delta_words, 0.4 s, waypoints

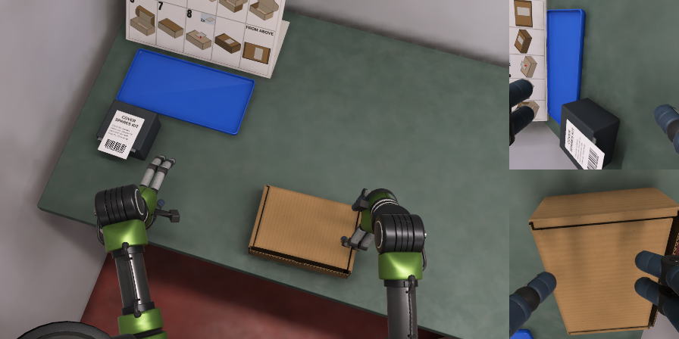R 217 1214 333, -26 97 5, -24 -1 -97, 62, tips 0 -39 145, 12 40 146, -12 40 147. L -205 1206 424, 25 65 71, -20 76 -62, 96, tips 0 57 145, 12 -56 147, -12 -56 147. Base. Camera 2218, 0 94 35, 100 0 0

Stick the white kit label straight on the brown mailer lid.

R away 1 tipaway 0 close 2t500500500i500499500m500499500 L left 108 down 1 away 46 tipaway 3 cw 1 open 14t500507500i500493500m500493500 B500500500
